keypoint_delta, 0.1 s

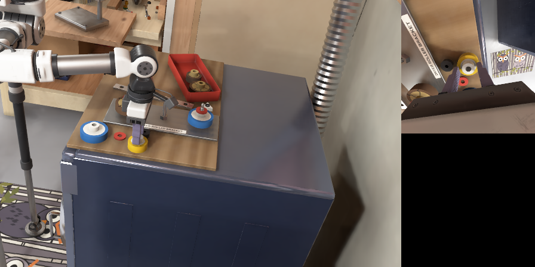R -66 719 940, 0 100 0, -9 0 -100, 40. Base. Camera 773, 9 59 80, 99 -15 0

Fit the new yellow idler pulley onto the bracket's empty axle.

R500507500 B500500500
